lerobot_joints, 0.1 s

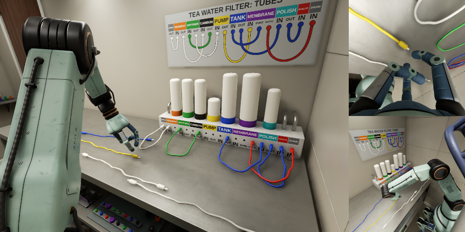R joints -44 23 93 -31 71 131, 394 250 61, 12 -39 -91, 27 -87 41, 31, tips 0 29 102, 19 10 146, -18 10 147. Torso joints 164. Base. Camera -52 -248 430, 80 49 -35, 50 -86 -6
{"j1.pos": -43.6, "j2.pos": 22.6, "j3.pos": 93.2, "j4.pos": -31.2, "j5.pos": 70.9, "j6.pos": 130.6, "grip.pos": 22, "thumb_x.pos": 0.0, "thumb_y.pos": 28.7, "thumb_z.pos": 102.0, "index_x.pos": 18.6, "index_y.pos": 10.1, "index_z.pos": 146.2, "middle_x.pos": -18.4, "middle_y.pos": 10.5, "middle_z.pos": 146.6, "t1.pos": 164.1, "forward.pos": 0.0, "left.pos": 0.0, "turn_left.pos": 0.0}

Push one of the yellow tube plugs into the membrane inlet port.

{"j1.pos": -43.6, "j2.pos": 22.8, "j3.pos": 92.9, "j4.pos": -31.1, "j5.pos": 71.0, "j6.pos": 130.8, "grip.pos": 22, "thumb_x.pos": 0.0, "thumb_y.pos": 28.8, "thumb_z.pos": 102.8, "index_x.pos": 18.7, "index_y.pos": 10.0, "index_z.pos": 146.0, "middle_x.pos": -18.3, "middle_y.pos": 10.4, "middle_z.pos": 146.5, "t1.pos": 164.1, "forward.pos": 0.0, "left.pos": 0.0, "turn_left.pos": 0.0}
